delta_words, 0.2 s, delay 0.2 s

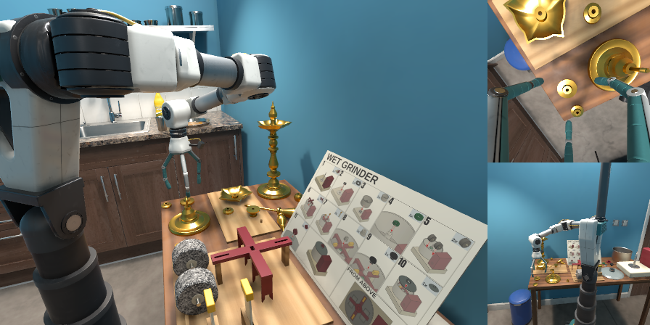R -247 431 919, 0 100 -1, -65 -1 -76, 121, tips 0 -66 200, 59 34 200, -58 34 199. Base. Camera 509, -2 35 94, 100 5 0

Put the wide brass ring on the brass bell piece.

R left 2 down 19 away 6 tipaway 1 close 37t500520500i483490500m518490500 B500500500
